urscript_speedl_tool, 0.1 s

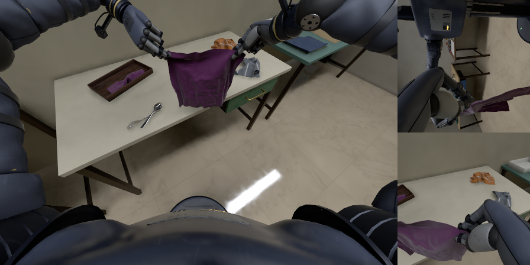R 122 232 456, -56 82 10, 18 0 98, 0, tips 17 40 125, 23 49 125, 6 47 125, -10 43 56, -22 42 51. L -112 231 459, 72 66 19, -25 0 97, 0, tips 13 -44 124, 25 -47 125, 7 -54 128, -10 -43 56, -22 -42 51. Base. Head 0 57. Camera 1402, 0 84 54, 100 0 0

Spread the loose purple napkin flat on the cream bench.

speedl(in_tool([0.000, 0.000, 0.000, 0.00, 0.00, 0.00]), a=5) # right
rq_move(255) # right
set_thumb([0.000, 0.000, 0.000]) # right
set_index([0.000, 0.000, 0.000]) # right
set_middle([0.000, 0.000, 0.000]) # right
set_ring([0.000, 0.000, 0.000]) # right
set_little([0.000, 0.000, 0.000]) # right
speedl(in_tool([0.000, 0.000, 0.000, 0.00, 0.00, 0.00]), a=5) # left
rq_move(255) # left
set_thumb([0.000, 0.000, 0.000]) # left
set_index([0.000, 0.000, 0.000]) # left
set_middle([0.000, 0.000, 0.000]) # left
set_ring([0.000, 0.000, 0.000]) # left
set_little([0.000, 0.000, 0.000]) # left
set_base([0.013, 0.000, -0.63])
set_head([0.00, 0.00])
